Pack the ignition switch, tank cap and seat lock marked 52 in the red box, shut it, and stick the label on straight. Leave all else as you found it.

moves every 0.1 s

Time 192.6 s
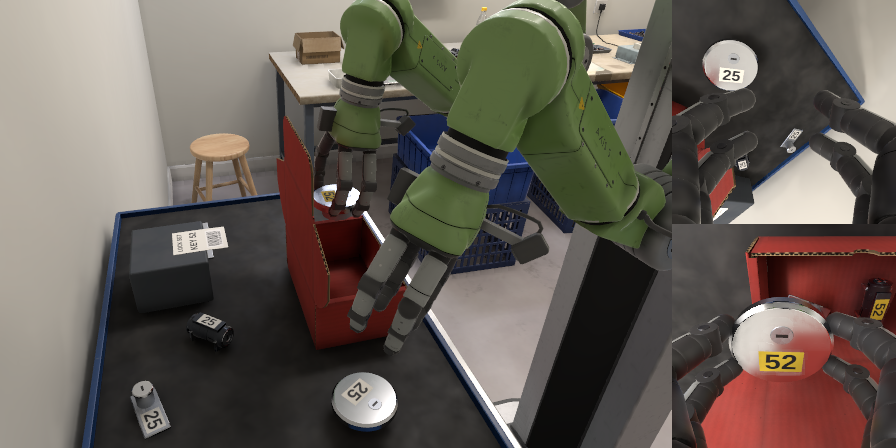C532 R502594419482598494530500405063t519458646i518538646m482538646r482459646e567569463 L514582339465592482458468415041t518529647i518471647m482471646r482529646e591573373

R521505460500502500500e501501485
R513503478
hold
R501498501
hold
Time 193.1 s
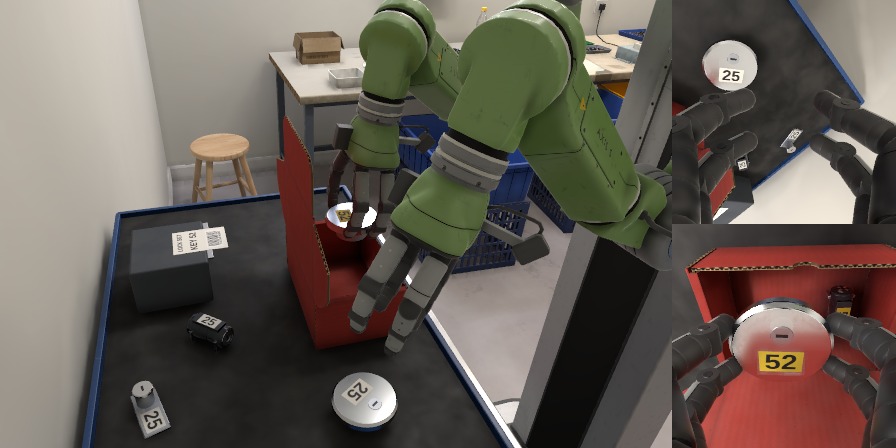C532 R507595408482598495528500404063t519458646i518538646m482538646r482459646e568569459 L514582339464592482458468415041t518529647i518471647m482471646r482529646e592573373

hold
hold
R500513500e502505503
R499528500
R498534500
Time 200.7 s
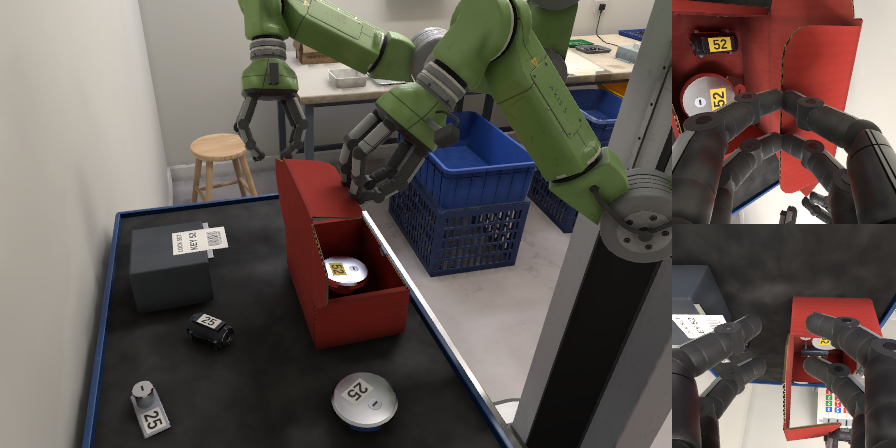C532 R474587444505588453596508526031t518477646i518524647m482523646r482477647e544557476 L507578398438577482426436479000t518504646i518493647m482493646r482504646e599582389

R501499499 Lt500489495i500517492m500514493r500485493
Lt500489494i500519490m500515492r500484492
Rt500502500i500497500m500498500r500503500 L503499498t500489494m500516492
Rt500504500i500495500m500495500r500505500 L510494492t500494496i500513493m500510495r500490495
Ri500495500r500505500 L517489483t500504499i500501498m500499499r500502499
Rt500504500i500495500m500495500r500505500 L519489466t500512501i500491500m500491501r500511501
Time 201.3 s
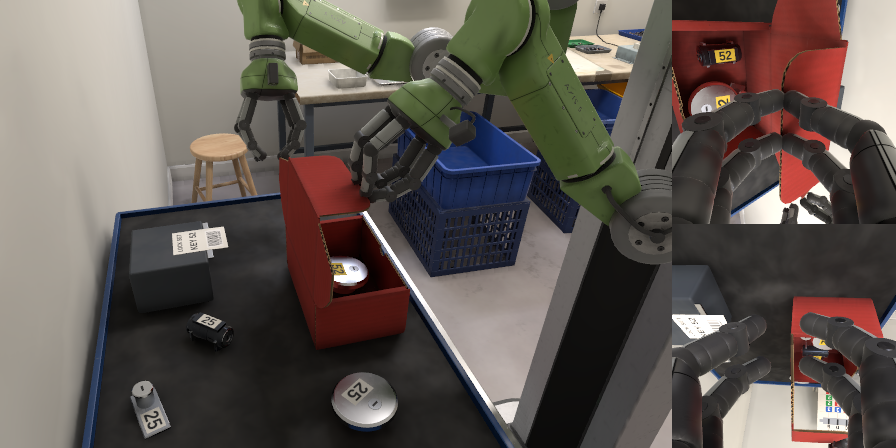C532 R474588444505588453596508526022t518480646i518519647m482519646r482482647e544556476 L512575393438576482427436479000t518507646i518493646m482492645r482506646e602581387

Rt500504500i500496500m500496500 L517492451501500500500t500511501i500490501m500491501r500511501
Rt501500500i500498499m500499499 L512496445504501497500i500492501r500509501
Rt500504498i500492497m500492497r500508497 L506500445507502494500r500505500
Rt500501500i500499500m500499500r500501500 L494509451514504490500
Rt500502500i500497500m500497500r500504499 L485515458520505486500t500499500r500499500
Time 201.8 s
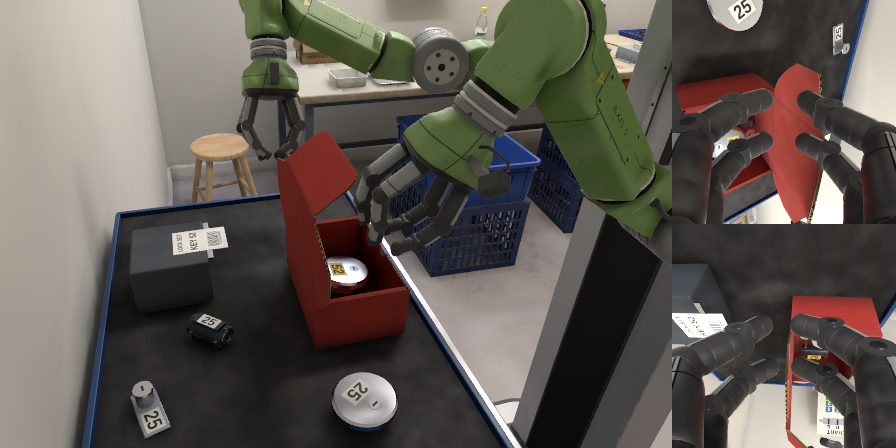C532 R474587444505588453596509526012t518485645i518513645m482513645r482488645e544557476 L514576368445583494420446474016t518516647i518484647m482484647r482517647e603577381

Rt500506499i500491497m500492498r500509497 L481516464522505484500m500501500e461473474
Rt500500501i500502501m500502501r500497501 L480516469521505485500i500501500
L480517471521506486500
L482518472521506486500
L486513478517504489500
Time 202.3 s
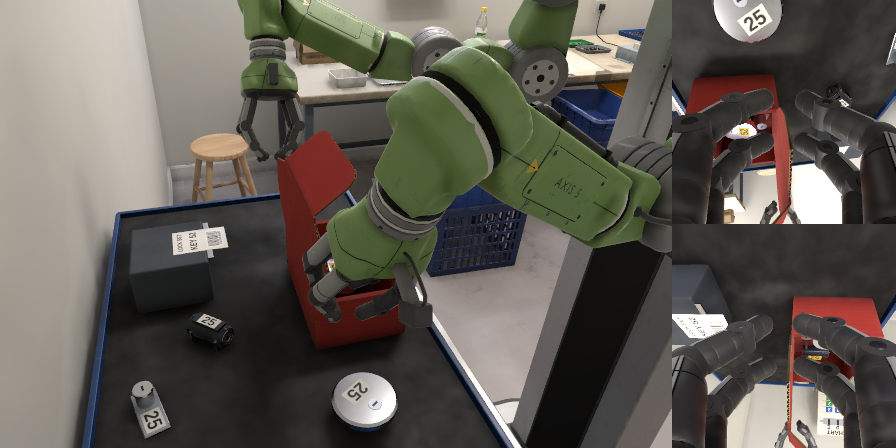C532 R474587444505588453596508526014t518485647i518515647m482515646r482485646e545556476 L503587350476589539405488470015t518515647i518485647m482485647r482516647e582561364

L493506490508502495500
L499501499502500499500
hold
L502498503
hold
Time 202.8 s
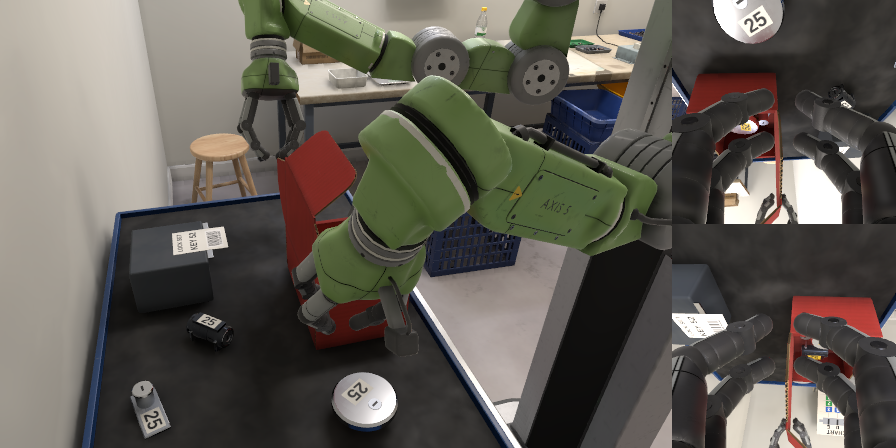C532 R474587444505588453596508526014t518485647i518515647m482515646r482485647e545556476 L502587349479588543405492470014t518515647i518485647m482485647r482516647e578557360

hold
R500500500 L499500501
hold
R501499501
hold
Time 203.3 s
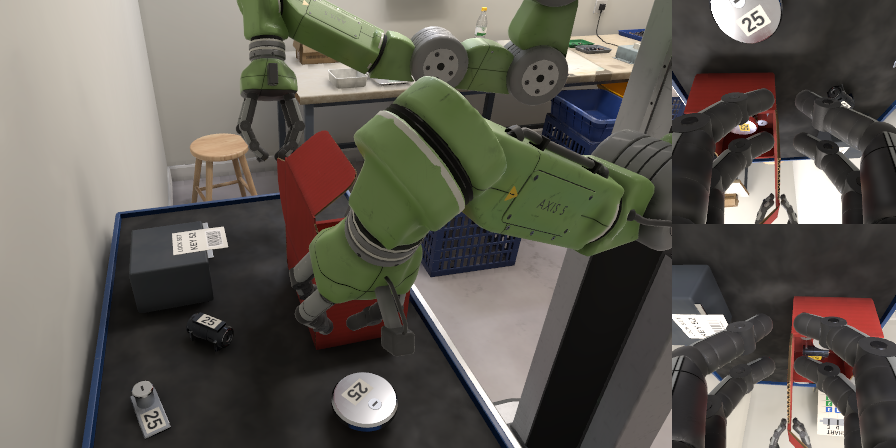C532 R474588444505588453596508526014t518485647i518515647m482515646r482485647e545556476 L501588349479588543405492470014t518515647i518485647m482485647r482516647e578557360

hold
R507499486500499500500 L498499516499501500500
R511500471 L494500530
R512500469500500499500 L493500533500500499500
R511499473500503498500 L494499528501497498500
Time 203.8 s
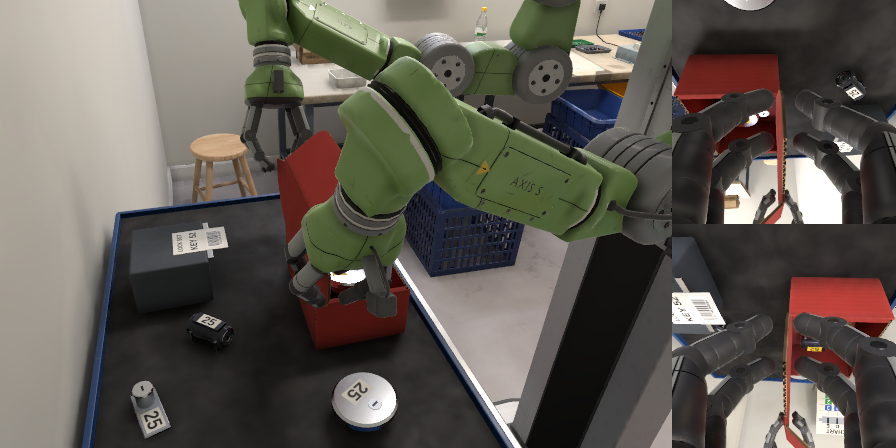C532 R477588435506588453596508527014t518485647i518515647m482515646r482485647e546558473 L499588359480588542405492471014t518515647i518485647m482485647r482516647e578559365

R508499482500511495500 L496499520503490497500
R507499490500518493500 L500499513505483495500
R509500496498526492500 L505499508506475494500
R511500500496533492500 L509499505507468495500
R514499502494536492500 L513500506508464498500
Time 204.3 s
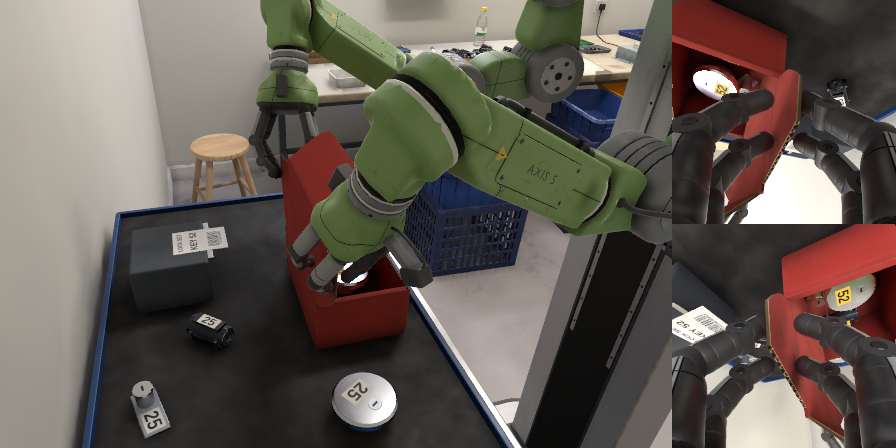C532 R481588429497587450599496487015t518484647i518515647m482516647r482484647e552566472 L499588366472587541422504437015t518516647i518485647m482485647r482516647e584561369

R516499502493538494500 L514500508509462499500
R518500499493540495500 L514500511509461500500
R518500495493541496500t500502499 L512500514507460502500t501498499
R518500491493543498500t500503499m500498499 L510501517506457502500
R517499488494544499500t500504499m500497499 L508501519505456502500
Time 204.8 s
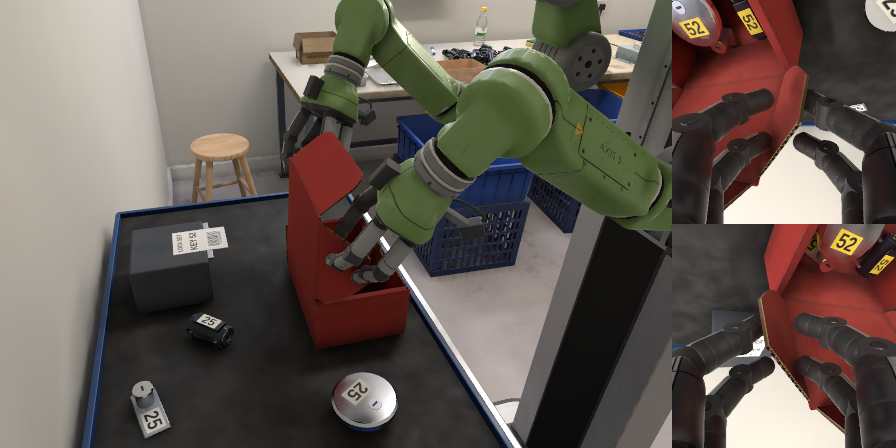C532 R490588427461581456556483419017t518482647i518515647m482517647r482484647e572581473 L506588372444581516496516401016t519517647i518485647m482483647r482516647e606569380

R515499486495545499500 L505500521504456502500t500497499m500502499
R512500484496545499500t500504499m500499500 L501500521504456503500t500497499
R508500483493541498500t500504499m500499500 L498500519507459503500t500496499
R505499485489534497500t500504499 L496500516510466504500
R503499491492520498500 L497500509508480503500m500501500
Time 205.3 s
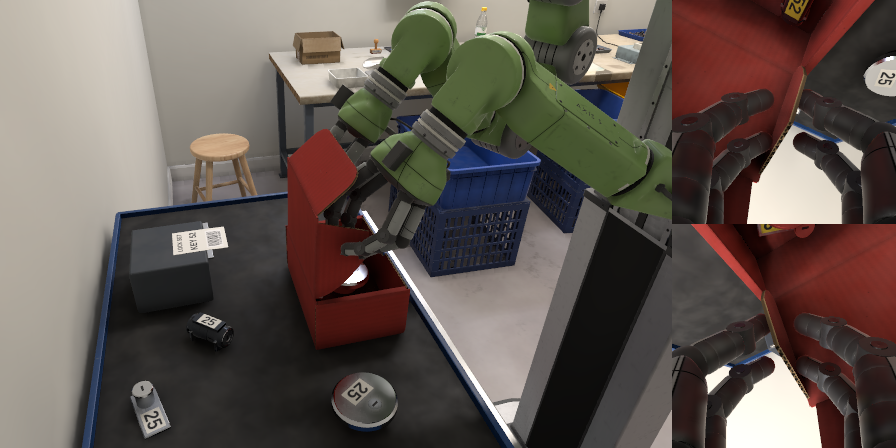C532 R494588420441579482488470405015t518485647i518515647m482517647r482484647e578585470 L505587381441579483560529425015t519515647i518485647m482484647r482515647e612570383

hold
R501499500499501500500 L501500501
Rm500498499
Rm500497499 Lt499498499
Lm500503499
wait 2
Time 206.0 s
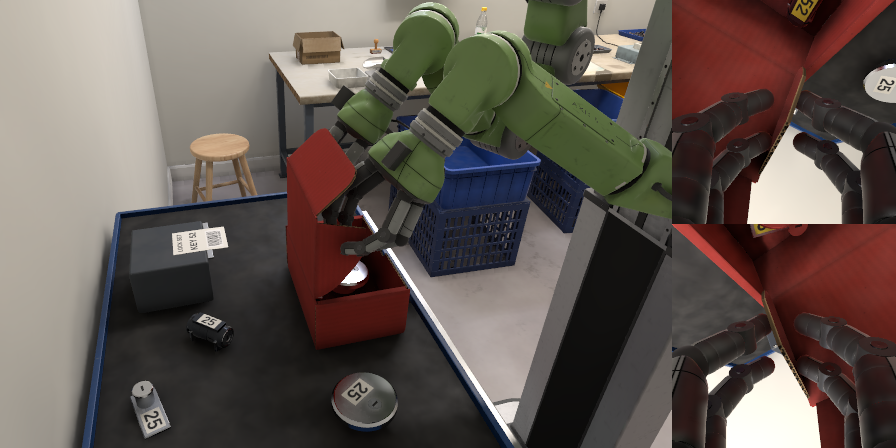C532 R494587419441579483486469406014t518485647i518515647m482517647r482484647e578585470 L505588381441579483561530427014t518515646i518485647m482483647r482516647e612570383

Rm500496499 L502500500
Lm500503499
Rt501502499 Lt501499500
Lm500504499
Rt500501499m500496499
R501500501501498500500t500499499i500503500m500498499r500498500 L501500499499502500500t500502500i500497500m500501499r500503500
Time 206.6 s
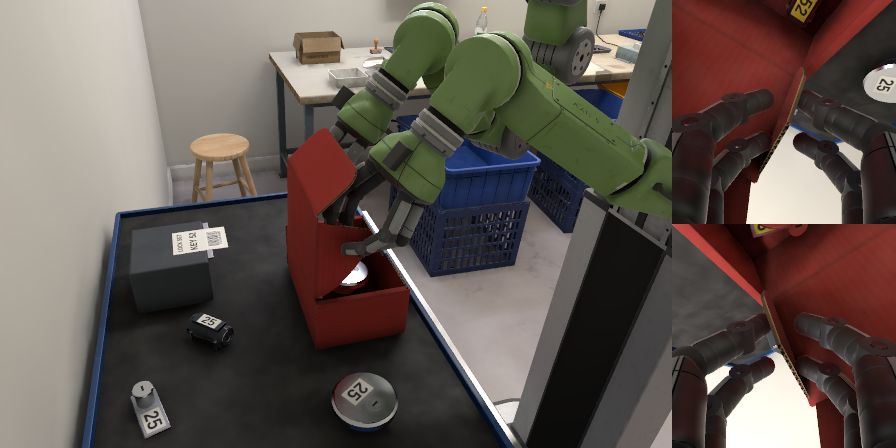C532 R494587419441579483486469406015t519485647i518515647m482516647r482484647e578585470 L505588381441579483561530427015t519515647i518485647m482484647r482516647e612570383

R499500505506486501500t500492499i500508500m500505499r500492500 L502500495494514498500t500508500i500491500m500495499r500508500
R497499509511473503500t500486499i500513500m500513499r500487500 L502500491490527496500t500516500i500486500m500487499r500514500
R496499511512466504500t500481499i500515500m500518500r500485500 L502499489488534496500t500519499i500485500m500483500r500515500
R496499512512465505500t500484499m500513500 L502498488487535497500t500516499m500488501
R496499512512465505500t500494501 L503498487487535497500t500505500
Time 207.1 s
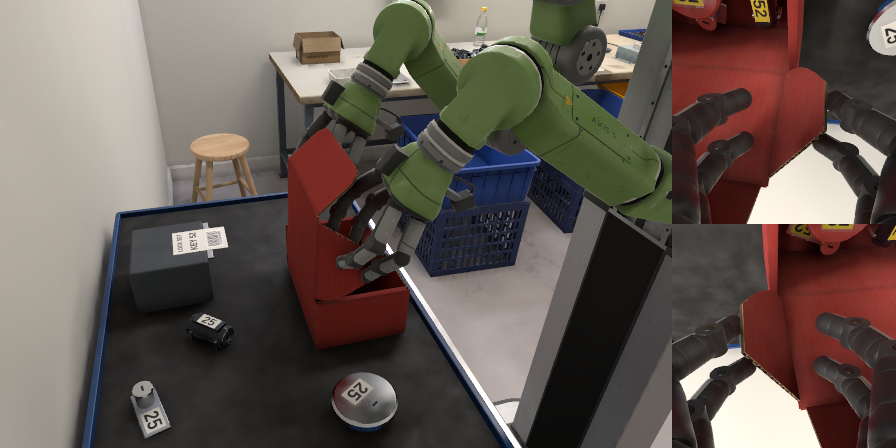C532 R492588423448580470533487407051t519464645i518531647m482531646r482469647e578584472 L506588376440580497521512403051t518536646i518469647m482469646r482531647e612571383

R496499512512465505500t500502501m500502500 L504499487487535497500t500497501
R496499513513465506500 L505499487486535497500
R497499514515466506500t500503501 L505499488485533497500t500497500
R499499515517468506500 L507498488483532496500
R501498516519469507500 L510498486481531494500
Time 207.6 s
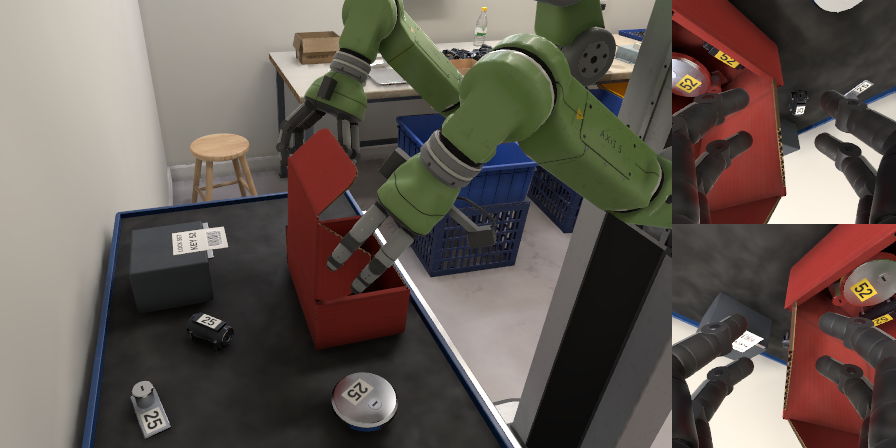C532 R490587431464586464586516451050t519467647i518533647m482533646r482467647e574578473 L509588369450586511453483414050t518533647i518467647m482467647r482533647e607570381

R502497520520468506500 L513498483481531494500
R501497523519467505500 L513497481482532494500
R495497523517467504500e485486499 L508497479484533494500
R487498520515466503500 L500497477486534494500
R475498511513465501500e465484494 L486497478488534493500
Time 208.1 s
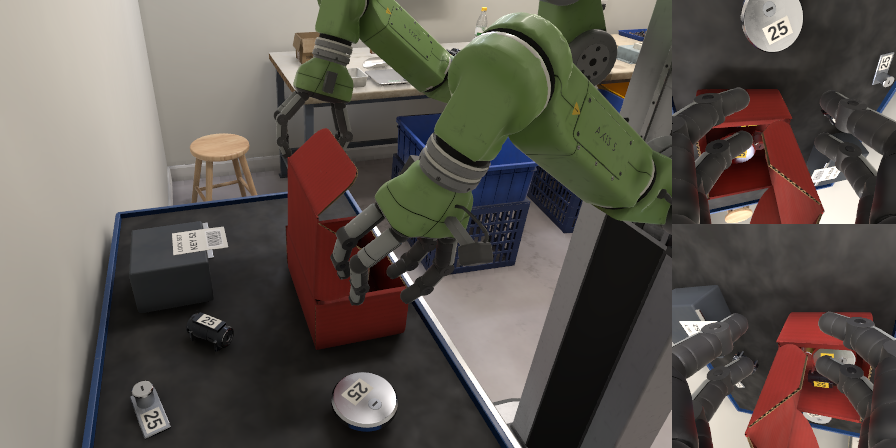C532 R487586443477594474594528518050t519467647i518533647m482533646r482467647e567569473 L512587358466594510410471466050t518533647i518467647m482467647r482533647e598566376

R468497500512465501500e458479491 L473497482490534493500e450498479
R471496483509471500500e461479487 L466497497493528495500
R481497470505478499500e470482484 L467496514497521497500e476498495
R498496463500486498500 L478495530502513498500
R514497463496493497500 L490496538505506499500
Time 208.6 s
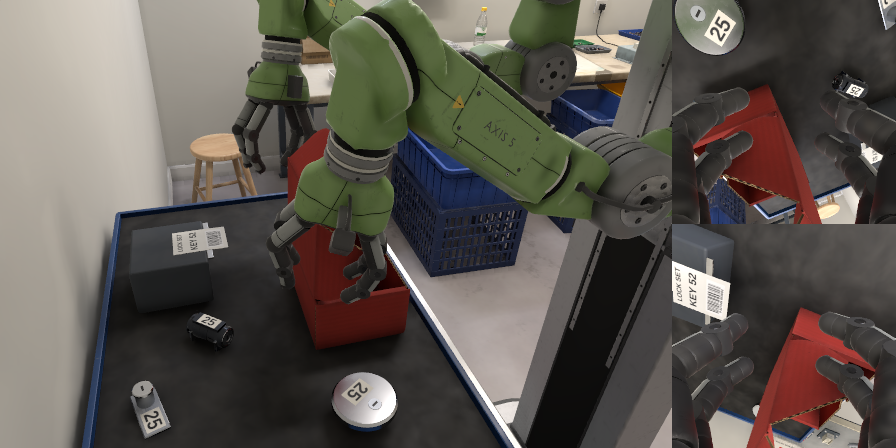C532 R476586432491597476579522557050t519467647i518533647m482533646r482467647e550559467 L497586361479597515403478506050t518533647i518467647m482467647r482533647e577561371

R520498469495497497500 L499496537506503501500
R519498478495498498500 L503497529505501501500
R517499489496499502500 L508499518502500503500
R515501498498500506500m500500501 L512502510499500506500
R517505504498501510500 L516505506496499510500m500500499
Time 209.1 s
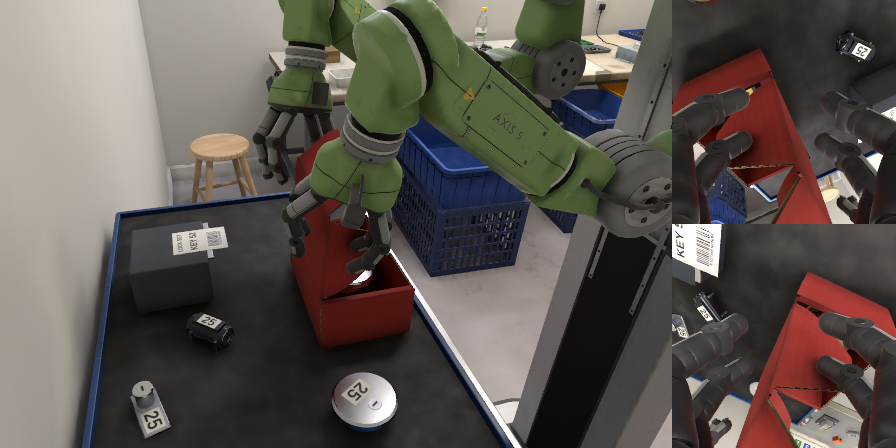C532 R485585422490595470577527558050t519467647i518533647m482533646r482467647e555563465 L499586374475595520404473508050t518533647i518467647m482467647r482533647e581563376

R518507506498501514500 L518507506494499513500
R519510505497501517500 L519510506493499515500
R518511504497501517500 L517511506493498516500
R516513504497502517500 L515513506493498516500
R514514504497502517500 L514514505492499516500
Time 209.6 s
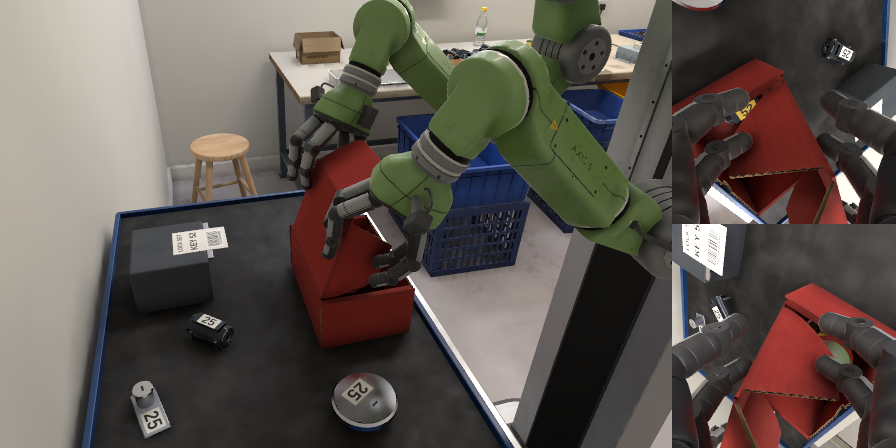C532 R494591425459584466565554554050t519467647i518533647m482533647r482466647e575580472 L508592377446584507417446511050t518533647i518467647m482467646r482534647e601582381

R512514503497502516500 L512514504493498515500r500499500
R509513502498501514500 L509512503494498513500m500500501r500498500
R506508501499501509500m500500499r500502500 L505507502496499508500r500497500
Lm500500501
hold
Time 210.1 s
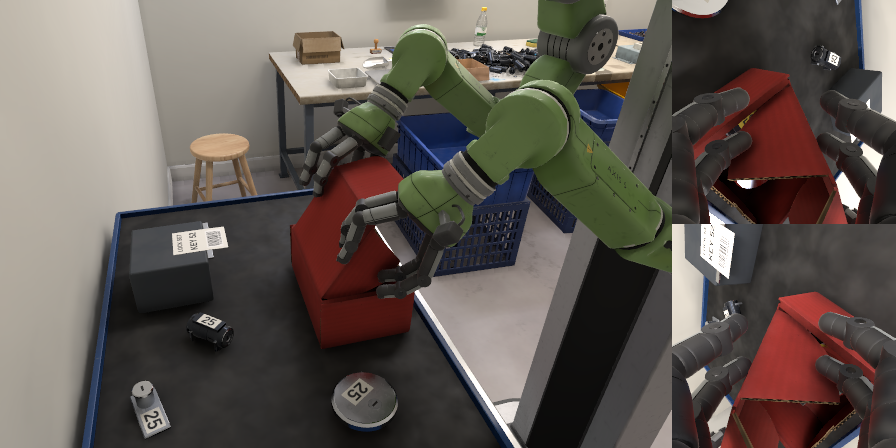C532 R497595425444575465555565552050t519467647i518533647m482533646r482466647e590587479 L511595378434575500426435514050t518533647i518467647m482467647r482534647e617590383

Rm500501500r500503500
R500498501 Lr500497500
R501488506 L501500500r500497499
R502476512500501499500r500502499
R504465516500504497500m500499500
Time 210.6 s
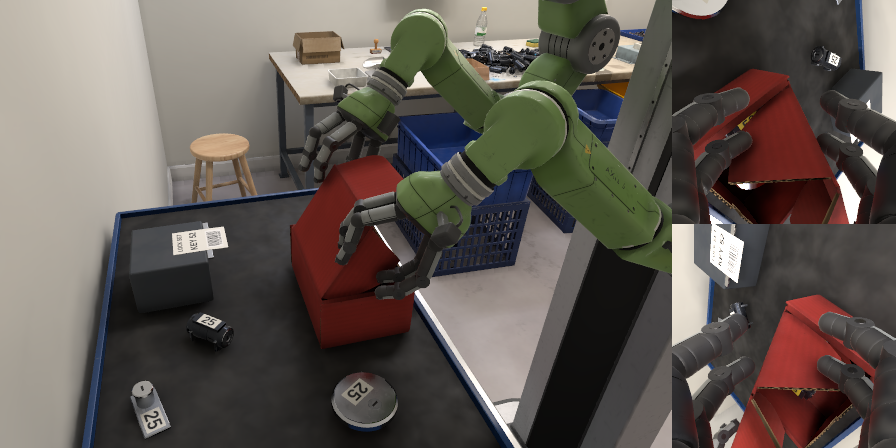C532 R497588429445576466557564551050t519467647i518533647m482534646r482468646e589585479 L511595377434575500426435514050t518533647i518467647m482467647r482534647e617590383

R506459516500507496500r500499500 L501500500
R512456509501510494500 L499504499r500496500
R517458500502512491500 L496508498m500501499
R521467485501514491500 L495509497r500495499
R523478472501515492500 L495509497r500495499
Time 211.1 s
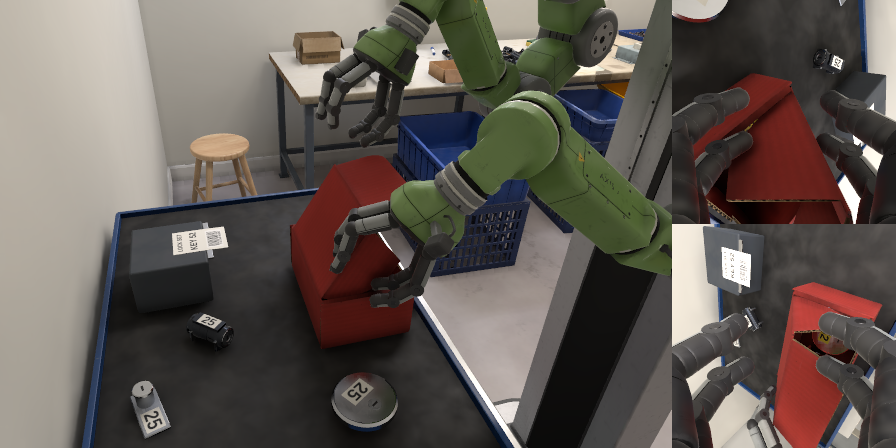C532 R505568428449583478574556537050t519467647i518533647m482533646r482467647e581573474 L509598376434575500425435514050t518533647i518467647m482468646r482534646e616590383

R522490462501514493500 L497508498
R519499457500512495500e489490476 L500507499r500495500
R515508461499508497500e491500479 L501507500
R511515469499505498500 L501507500m500499501
R507521484500502498500 L500507501
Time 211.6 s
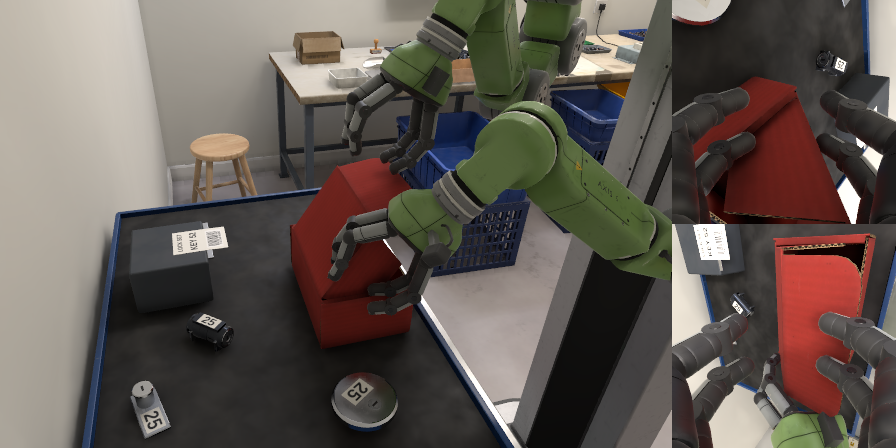C532 R514572409452587487584550524050t519467647i518533647m482533646r482467647e577568464 L508600376434575500426434514050t518533647i518467647m482470645r482534647e616592383

R503525496500500498500 Lm500496502
R500527501499499500500
R497527500499499502500 Lm500493502r500494500
R491525498500500498500 Lm500492502
R487523497502500493500 Lm500491502
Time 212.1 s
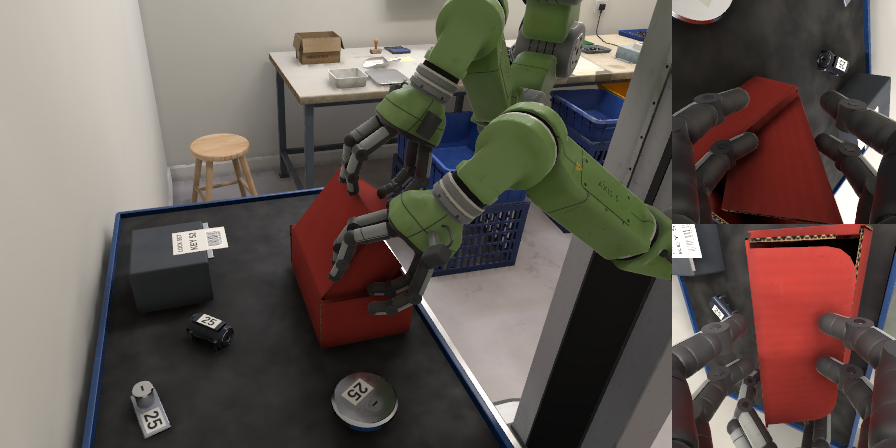C532 R512585408455588487585547524050t519467647i518532646m482533646r482467647e578577465 L509601376434575500426435514050t518533647i518467647m482472646r482533647e616592383

R486524497503500492500 Lm500490502
R489524497502500493500 Lm500489502r500495499
R496521499500500498500 Lm500488502r500496499
R502518501499500502500 Lm500487503r500497499
R506516503500500501500 Lm500486503r500501500
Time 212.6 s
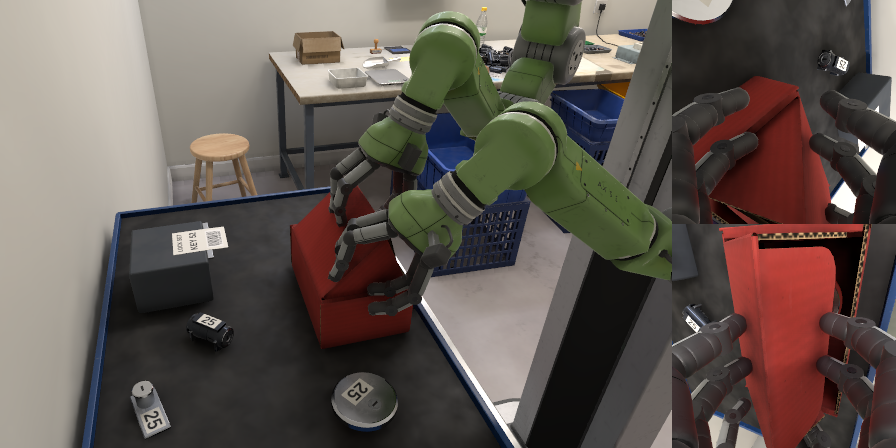C532 R510596407460591489588541525052t519466647i518534647m482533646r482466647e576580464 L509601376434575500425435514050t518533647i518467647m482472646r482529646e616592383

R506515503501500497500t499501499 L499503499500500500500m500485503r500504501
R504513502503500490500 L500496493502498498500m500484502
R502510501505499485500m500498500 L502488487504496496500m500483502r500503500
R501508500505499483500t500504500i500492499m500492499r500507499 L503485481506494494500m500486501
R502509501505500483500t501506499i500490498m500491498r500509498 L503485477508492493500m500501499
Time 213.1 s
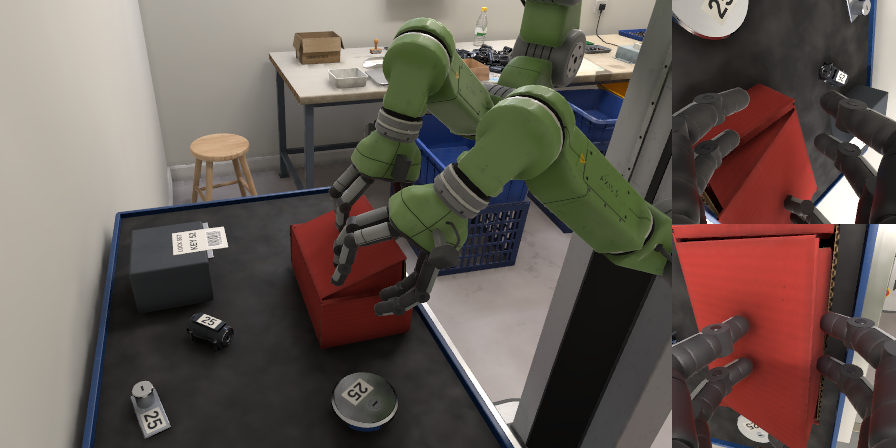C532 R512601408478597494593523527050t518468646i518534647m482533647r482467646e572576462 L509597371439579502421439506050t518533647i518467647m482456648r482533647e611589382

R503512501505500482500 L504487476509491492500m500509499
R504514501505500483500t500502500i500494499m500494499r500507500 L504489477509491492500m500510499
R503511501504500489500t500500501i500496499m500496499r500505500 L502492479508491492500m500507499
Rm500498500e499490500 L501494479508490492500
Rt500496501i500505501m500505501r500496501 L501494480508490492500
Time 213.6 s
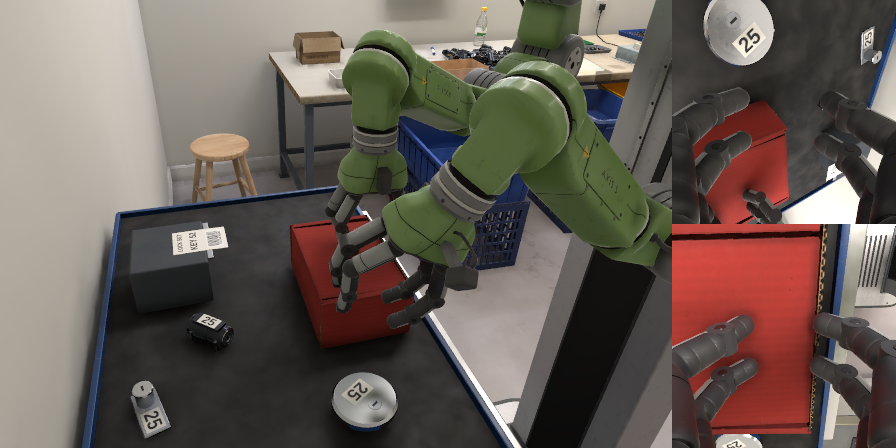C532 R514606408500600500596500528041t519471646i518529646m482529646r482471646e567569458 L511592357452587506414454479050t518533647i518467647m482466647r482533646e601581378

Rt500494501i500505501r500495502 L501495482507491493500
Rt500494501i500504501r500494502 L501496490504494496500
R501501501t500494500
Rt500496500r500494501
Rt500498500r500494501
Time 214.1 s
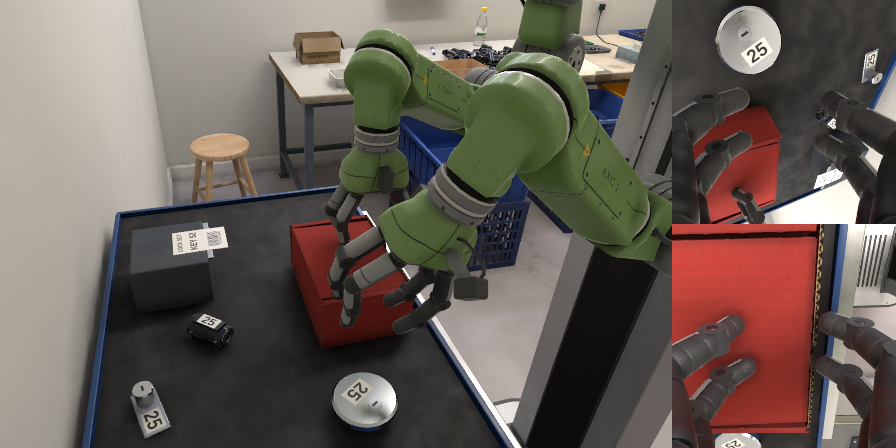C532 R514606408500600500596500528053t519464647i518533647m482533646r482469646e567568458 L511591353456590508413460471050t518533647i518467647m482467647r482533646e597577375

Rt500502500
Rr500493501
R495494502499500502500t500503500 L499499500499500498500t500506500i500494500m500494500r500506500
R484482503498500506500r500492501 L497498498498499495500t500511500i500489500m500489500r500511500
R469478503497499511500r500499500e493495498 L496497497497499494500t500515500i500484500m500484500r500516500
R454486505495499516500r500503500 L497496497496500494500t500517500i500482500m500483500r500518500
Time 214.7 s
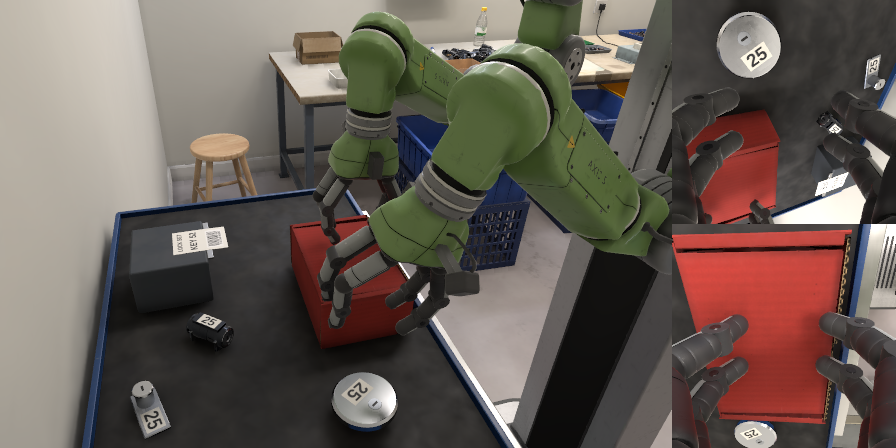C532 R506600409491600497595509528050t519467647i518533647m482533646r482463647e565567458 L510591352461592505411464471071t518544647i518457647m482457647r482543647e594574374

R445492507494499520500 L497495498496500494500t500516500i500483500m500483500r500517500
R442494508493499522500r500503500 L497496498497499493500
R441495508493499522500 L497496497497499493500
R441497508492499523500 L496496497496499494500
R445499507492499522500 L497496498496499494500
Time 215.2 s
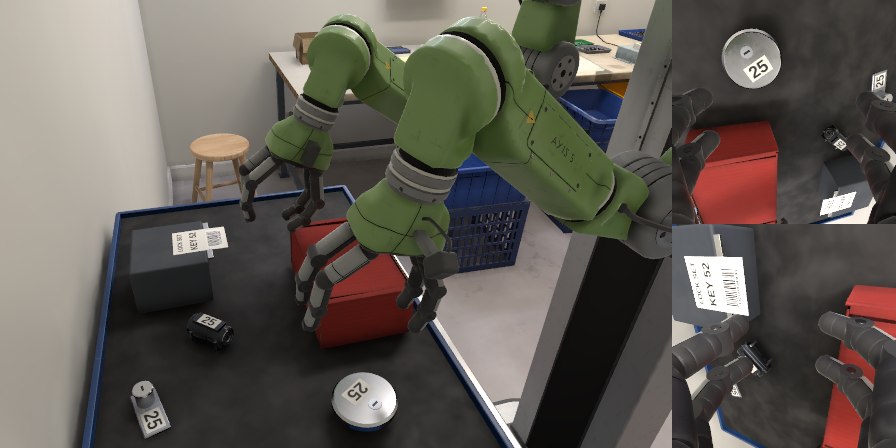C532 R473597413456589486584546527050t519467647i518533647m482533646r482466647e559577459 L508589350473596498408474472103t518560647i518440647m482440647r482560647e587568373

R452500507493500519500 L497496498496500494500
R467500505495500514500 L498496498497500495500
R486500502497500508500
hold
hold
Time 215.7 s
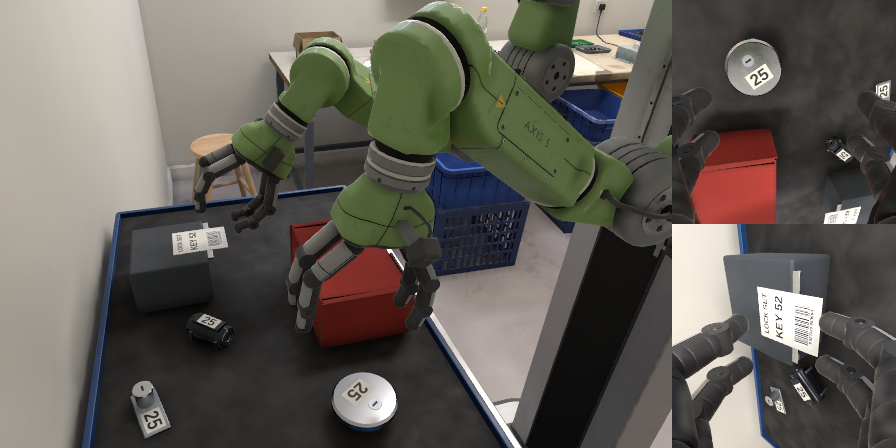C532 R458598415439577480573564523050t519467647i518533647m482533646r482467647e557582461 L506588349480598494406479473103t518560647i518440647m482440647r482560647e583565373

hold
hold
L500500501
R501506501
R501517500
